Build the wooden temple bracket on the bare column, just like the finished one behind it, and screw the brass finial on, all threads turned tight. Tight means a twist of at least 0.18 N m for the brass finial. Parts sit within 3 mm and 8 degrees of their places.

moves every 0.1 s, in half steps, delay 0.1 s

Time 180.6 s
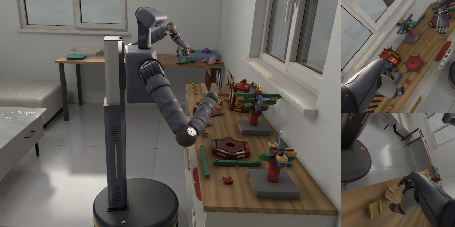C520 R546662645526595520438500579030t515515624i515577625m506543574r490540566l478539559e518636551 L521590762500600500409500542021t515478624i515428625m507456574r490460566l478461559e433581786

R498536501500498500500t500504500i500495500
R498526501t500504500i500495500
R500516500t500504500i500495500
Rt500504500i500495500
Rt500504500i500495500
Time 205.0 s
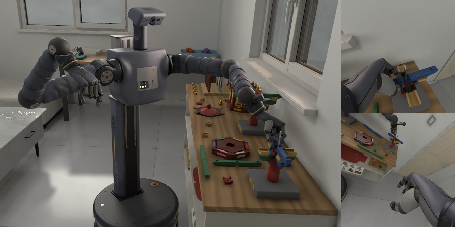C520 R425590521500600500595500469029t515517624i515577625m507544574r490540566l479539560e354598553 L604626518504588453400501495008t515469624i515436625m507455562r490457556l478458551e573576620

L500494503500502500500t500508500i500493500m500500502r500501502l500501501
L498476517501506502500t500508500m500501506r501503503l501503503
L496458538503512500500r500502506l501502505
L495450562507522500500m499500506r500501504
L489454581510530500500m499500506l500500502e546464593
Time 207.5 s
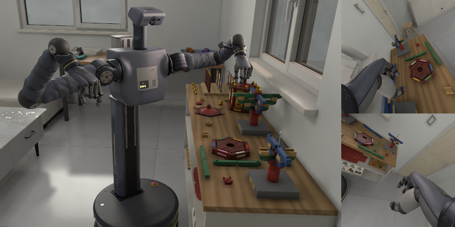C520 R425590521500600500595500469029t515517624i515577625m507544574r490540566l479539560e354598553 L586592631496600499481501598020t515477624i515429625m506456574r490460566l479461560e571582724

L489486577502526493500
L491492560502516496500
L496496534
L500498510503502500500
hold
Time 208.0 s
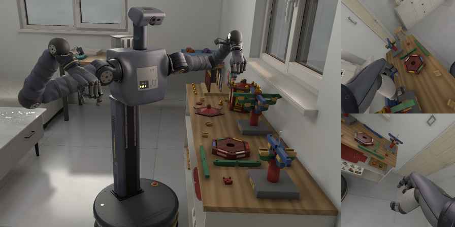C520 R425590522500600500595500469029t515517624i515577625m507544574r490540566l479539560e354598553 L584590644500600500494500600020t515477624i515429625m506456574r490460566l479461560e566588729

hold
hold
hold
B500500504
B500500515
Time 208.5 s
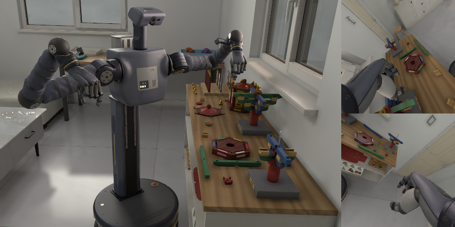C520 R426590521500600500595500470029t515517624i515577625m507544574r490540566l479539560e355598553 L584590644500600501494499600020t515477624i515429625m506456574r490460566l479461560e566587729

B500500531
R503500500 L500500503 B500500546
L501500504 B500500557
R503498501 B500500565
B500500569
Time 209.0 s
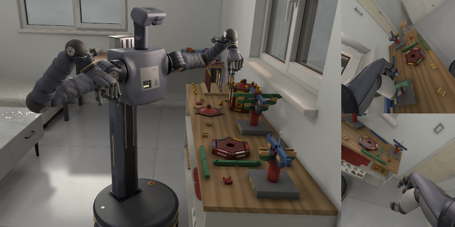C520 R450590519500600500599500487029t515517624i515577625m507544574r490540566l479539560e374598537 L583590668500600501476499597020t515477624i515429625m506456574r490460566l479461560e550588748

B500500569
B500500565
B500500557
B500500546
B500500532
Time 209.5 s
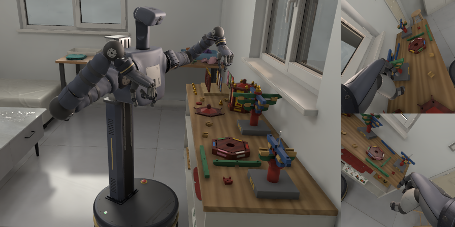C520 R480589521500600500599500510029t515517624i515577625m507544574r490540566l479539560e402597522 L575590697500600501454499589020t515477624i515429625m506456574r490460566l479461560e525588768

B500500516
R496502499 L499500496
hold
hold
R500498500
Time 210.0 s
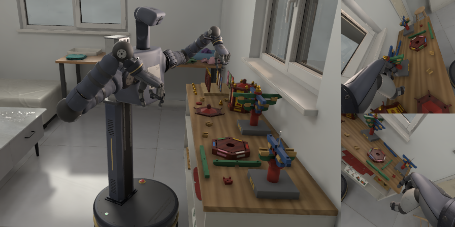C520 R483590522500600500599500513029t515517624i515577625m507544574r490540566l479539560e405598521 L574590700500600501452499588020t515477624i515429625m506456574r490460566l479461560e522587770

hold
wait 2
E498501
E490510
E480521
E479523
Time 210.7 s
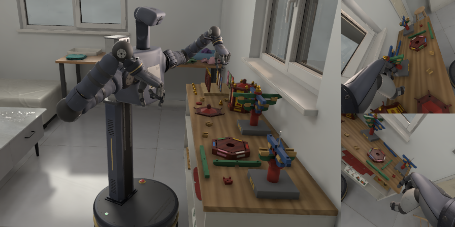C520 R483590522500600500599500513029t515517624i515577625m507544574r490540566l479539560e405598521 L574590700500600501452499588020t515477624i515429625m506456574r490460566l479461560e522587770

hold
hold
hold
hold
hold
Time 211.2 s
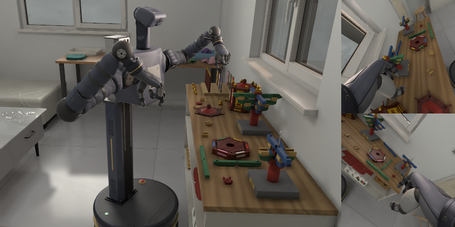C520 R483590522500600500599500513029t515517624i515577625m507544574r490540566l479539560e405598521 L574590700500600501452499588020t515477624i515429625m506456574r490460566l479461560e522587770

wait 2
R503520518498494501500t500502500i500498500
R505544536497488499500t500507499i500493499m500499499r500500499l500500499
R507566548496478499500t500502500i500498500m500500501r500500501l501500500
R508580552493470498500t500505499i500495499m499500500r500500499l500500499
R514586552492466496500t500498500i500501500m499500501r500500501l500500501
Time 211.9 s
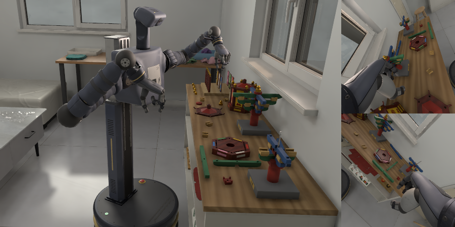C520 R484603532501600496596500528022t515521624i515573625m506544574r490540566l479539559e404608524 L574590700500600501452499588020t515477624i515429625m506456574r490460566l479461560e522587770

R524584551492464496500
R541578546492464496500t500498501
R559572541492464496500e500478487
R569562533492466496500
R573552528494468494500
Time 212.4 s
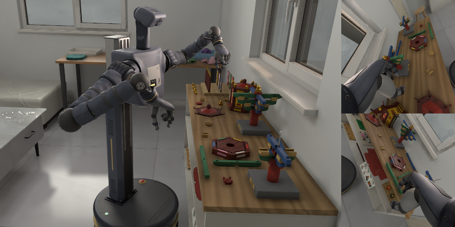C520 R497624543506599490581501559024t515520624i515574625m506543574r490540566l478539560e405607524 L574590700500600501452499588020t515477624i515429625m506456574r490460566l479461560e522587770

R560536517496474493500
R540522509497484497500e525430471
R528514504499490496500
R527510500499492496500
R528512502499490496500
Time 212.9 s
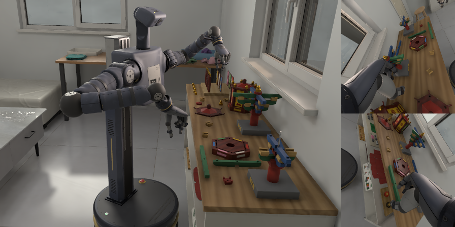C520 R509631547511599489570500571024t515520624i515574625m506543574r490540566l478539560e412592516 L574590700500600501452499588020t515477624i515429625m506456574r490460566l479461560e522587770

R528512504497490497500
R540520507497486497500
R566528509496476495500
R588534513496466495500
R598534514496464493500
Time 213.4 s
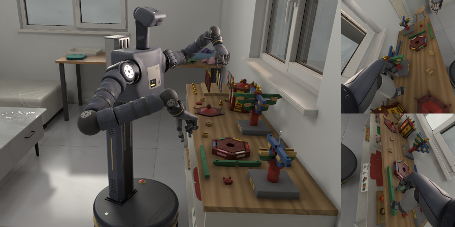C520 R524637549517598489555500584024t515520624i515574625m506543574r490540566l478539560e432614517 L574590700500600501452499588020t515477624i515429625m506456574r490460566l479461560e522587770

R598532512495464491500
R593532511495466491500
R591534512495466491500
R593536509497464490500
R592538507497466490500
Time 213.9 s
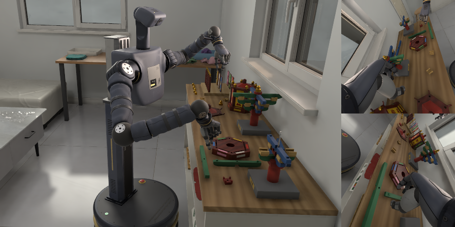C520 R551646552528596494523500597024t515520624i515574625m506543574r490540566l478539560e461624524 L574590700500600501452499588020t515477624i515429625m506456574r490460566l479461560e522587770

R586540509497468490500
R573542507500470492500
R554542504500478494500
R532534503499488496500
R513516500
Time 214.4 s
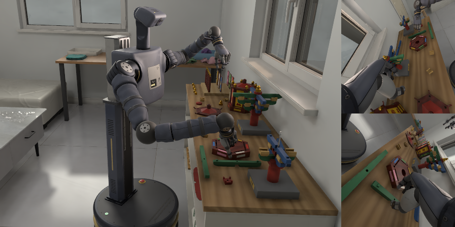C520 R569657554534594500500500600024t515520624i515574625m506543574r490540566l478539560e479624532 L574590700500600501452499588020t515477624i515429625m506456574r490460566l479461560e522587770

hold
hold
R500500500
hold
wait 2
R498514501t500506500i500496500
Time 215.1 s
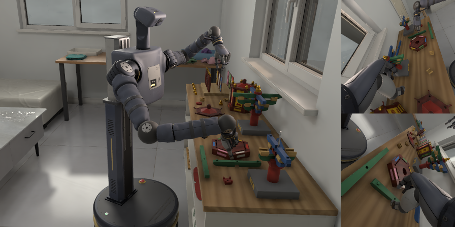C520 R569658554534594500500500600024t515520624i515574625m506543574r490540566l478539560e480624533 L574590700500600501452499588020t515477624i515429625m506456574r490460566l479461560e522587770

R499530503
R499538503t500505500
R500534500t500505500i500496500
R500526500t500504500
R498516501t500504500i500496500
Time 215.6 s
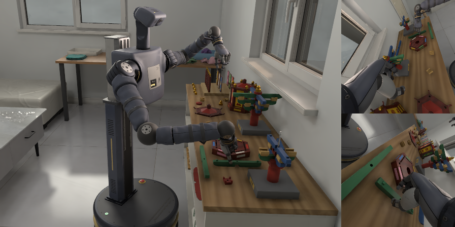C520 R569665554534594500500500600014t515527625i515569625m506543574r490540566l478539560e479627534 L574590700500600501452499588020t515477624i515429625m506456574r490460566l479461560e522587770

Rt500504500i500496500
R500502500t500504500i500496500
Rt500505500i500496500
Rt500505500i500496500
Rt500502500i500496500
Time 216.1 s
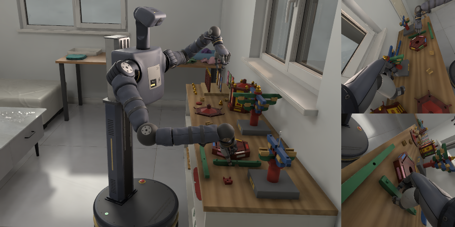C520 R569667554534594500500500600006t515533625i516564625m506543574r490540566l478539560e479628535 L574590700500600501452499588020t515477624i515429625m506456574r490460566l479461560e522587770

Rt500504499i500496499r500500499l500500499
Rt500510497i501491497m500500497r500500497l501500497
R500494500t501515494i502487495
R505472496499500498500t501514495m501500497r500500497l501501497
R512450490500502494500t501514495i502486496m501500497r500500497l501500497
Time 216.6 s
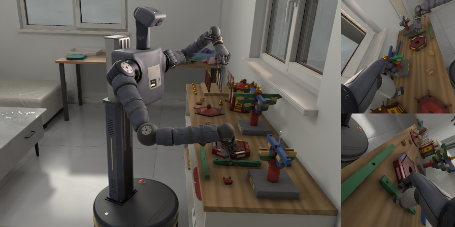C520 R569665554535594500500500600003t515535624i516563625m506544571r490540563l479539557e479627534 L574590700500600501452499588020t515477624i515429625m506456574r490460566l479461560e522587770

R532454474501502489500m500500497r500500497l501500498
R550476457500500487500m500500497r500500497l500500498
R547508462499500490500
R530530476500500494500m500500497r500501497l500500498
R512524490499500496500
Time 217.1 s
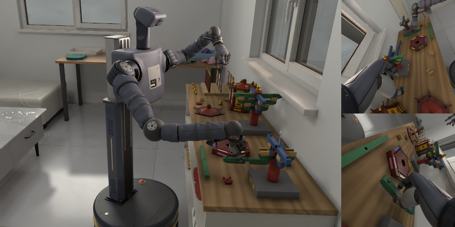C520 R580662546542591500501500600003t515535624i516563625m507544567r490540559l479539554e486622536 L574590700500600501452499588020t515477624i515429625m506456574r490460566l479461560e522587770

Rm500500497l500501498
R498500501m500500497r499501498
hold
hold
R499514498504500499500m500501499r500502499l500501499
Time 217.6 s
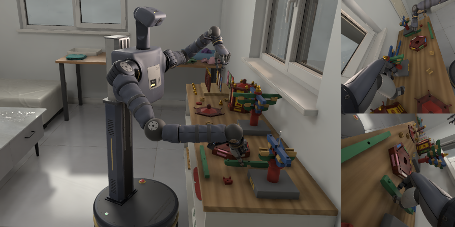C520 R580663546543590499501500600003t515535624i516563625m507544563r490542556l479540552e486623536 L574590700500600501452499588020t515477624i515429625m506456574r490460566l479461560e522587770

R499526498508500498500
R499524498
R500514500
R498506501
hold
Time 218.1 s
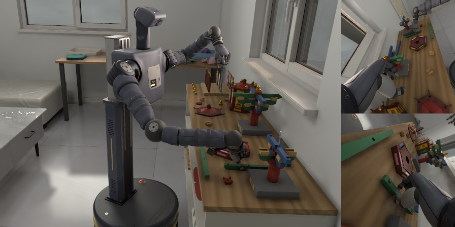C520 R580667546544590502501497600004t515535624i516562625m507545562r490543556l478541551e486624537 L574590700500600501452499588020t515477624i515429625m506456574r490460566l479461560e522587770

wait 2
R500502500t501507498i501493498
Rt500499500i500499500
Rt500498500i500501500
Rt500498500i500503500
Rt500497500i500504500
R500494500500502500500t500491500i500508500m500500502r500499502l500499501
R500482500501508502500t500488500i500509500m500499507r500496504l501498505
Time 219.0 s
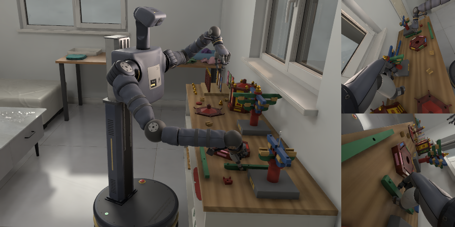C520 R580668546544590502501497600010t515531624i515567626m507545562r490543556l478541551e486625537 L574590700500600501452499588020t515477624i515429625m506456574r490460566l479461560e522587770

R500472500501516504500i500506500m500499509r500499505
R503478501500524506500m500499507r500499503
R503488501500532508500m500500505r500501504l500500502
R503492501503536510500l500500502
R501494502503536510500r500501503
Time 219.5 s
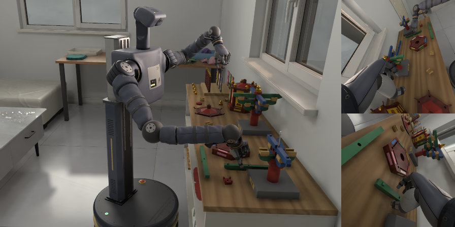C520 R580663546538592494522497597024t515520624i515574626m507543573r490541562l478539556e482626535 L574590700500600501452499588020t515477624i515429625m506456574r490460566l479461560e522587770

R501494504503536510500r500500502l500500502
R503494501503536510500e487500491
R503494501505536509500r500499501l500500502
R503494501504536507500r500499501l501500501
R503496501504536507500
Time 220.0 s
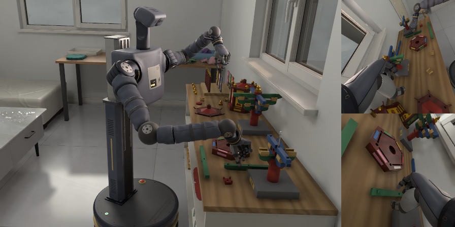C520 R580661546526595486554497584024t515520624i515574626m507544574r490541565l478539559e479626534 L574590700500600501452499588020t515477624i515429625m506456574r490460566l479461560e522588770

R502494499506536506500
R502494499506536506500
R502494499506536506500
R503494501508536506500
R502494499508536506500
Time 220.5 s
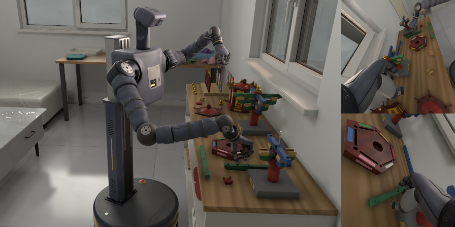C520 R580660546515598484580498561024t515520624i515574626m507544574r490540566l479539559e478628535 L574590700500600501452499588020t515477624i515429625m506456574r490460566l479461560e522588770

R502494499508536506500
R502496499508536506500
R503496501509534503500
R502494499509534503500
R499494498509536503500
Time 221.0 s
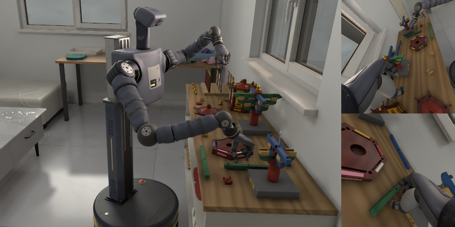C520 R581659546506599490595498531024t515520624i515574626m507544574r490540566l479539559e479629536 L574590700500600501452499588020t515477624i515429625m506456574r490460566l479461560e522588770

R502494499509536501500
R502494499509536501500
R502494499509536501500
R502496499509536501500
R499496498510536499500
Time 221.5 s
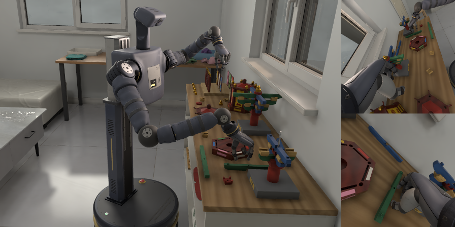C520 R581657546501600497600498496024t515520624i515574626m507544574r490540566l479539559e480632539 L574590700500600501452499588020t515477624i515429625m506456574r490460566l479461560e522588770

R499496498510536499500
R502494499510536499500
R502494499508536498500
R500496500507536496500
R500496500509534495500
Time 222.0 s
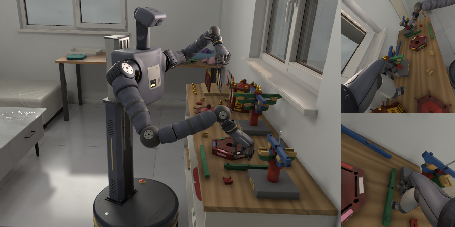C520 R581656546504600506593499462024t515520624i515574626m507544574r490540566l479539559e481635543 L574590700500600501452499588020t515477624i515429625m506456574r490460566l479461560e522588770

R499494498510534497500
R502494499507536496500
R502496499507536496500
R500498500507536496500
R500496500506536494500
